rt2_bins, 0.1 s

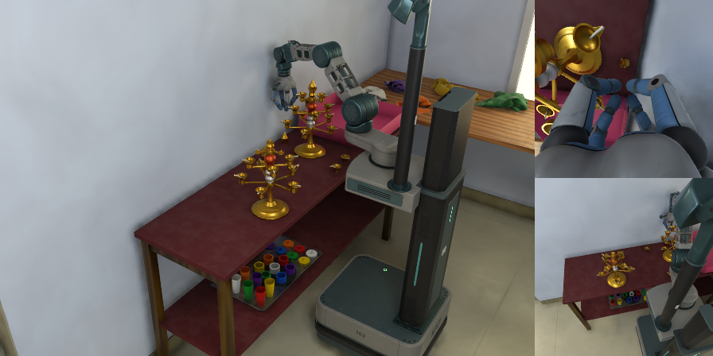R 678 -177 195, -1 -5 -100, 77 -64 3, 20, tips 0 -20 158, 19 0 157, 0 20 158, -19 0 157. Base. Camera -702 1896 1273, 50 -70 -51, -81 -58 0

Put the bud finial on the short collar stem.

0 127 128 121 126 127 132 223 128 128 128 128 128 128 128 128 128 128 128 128 128 128 128
